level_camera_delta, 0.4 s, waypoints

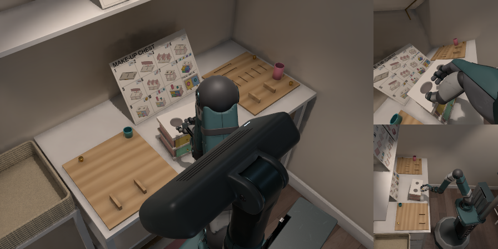R -10 1002 944, -67 47 57, 68 11 72, 32, tips 15 23 125, 24 70 125, 7 70 125. Base. Camera 1980, 0 73 69, 100 0 0

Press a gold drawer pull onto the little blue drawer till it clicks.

R399500509494458460500t500500500m500500500 B500500500
